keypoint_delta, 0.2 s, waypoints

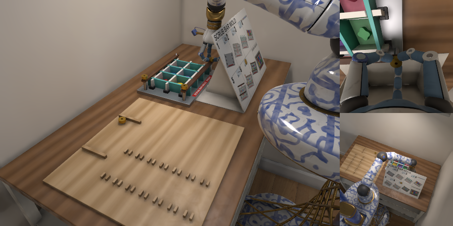R 178 455 1033, -1 100 0, 88 1 47, 17, tips 0 -17 131, 15 3 131, -13 13 132. Base. Camera 522, -1 59 81, 100 2 0

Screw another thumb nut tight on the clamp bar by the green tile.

R501499499496500499504500503t500498500i501501500m499501500 B500500500
